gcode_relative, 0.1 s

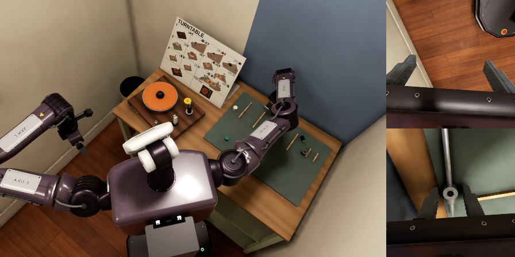R 462 -636 28, 0 0 -100, -54 84 0, 38. L 384 300 189, 0 0 -100, -94 -34 0, 110. Base. Camera -205 13 1293, 45 -15 -88, -22 -97 6

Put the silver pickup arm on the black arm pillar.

T1 G91 G1 X0.3 Y0.6 Z-1.2 A0.0 B0.0 C0.0 S13.2
